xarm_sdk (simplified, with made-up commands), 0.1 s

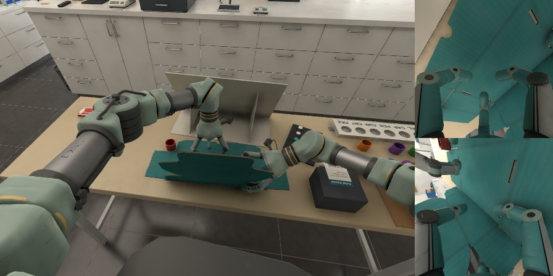R 505 -10 35, -22 78 -59, -35 -63 -70, 59, tips 0 -42 144, 27 12 141, -36 20 143. L 577 122 32, -19 -7 -98, -24 -96 11, 45, tips 0 30 133, 26 -15 133, -26 -15 133. Base. Camera 102 17 611, 68 16 -71, 23 -97 0
right.set_servo_cartesian([505.0, -10.0, 35.4, -130.3, 24.2, -3.3])
right.set_gripper_position(354)
right.move_thumb(0.0, -41.5, 143.8)
right.move_index(27.0, 12.2, 141.4)
right.move_middle(-36.2, 20.5, 143.4)
left.set_servo_cartesian([576.9, 121.7, 32.3, 173.4, 9.8, -15.4])
left.set_gripper_position(268)
left.move_thumb(0.0, 30.4, 132.6)
left.move_index(26.4, -15.4, 132.7)
left.move_middle(-26.3, -15.1, 132.6)
base.move(0.0, 0.0, 0.0)

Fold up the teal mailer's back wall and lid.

right.set_servo_cartesian([500.8, -6.9, 24.7, -129.4, 25.7, -2.2])
right.set_gripper_position(450)
right.move_thumb(0.0, -41.7, 144.4)
right.move_index(47.0, 32.2, 144.4)
right.move_middle(-33.2, 20.5, 143.4)
left.set_servo_cartesian([577.7, 122.1, 31.9, 173.4, 9.8, -15.4])
left.set_gripper_position(266)
left.move_thumb(0.0, 30.6, 132.7)
left.move_index(26.4, -15.8, 133.0)
left.move_middle(-26.3, -15.5, 132.1)
base.move(0.1, 0.3, 0.0)
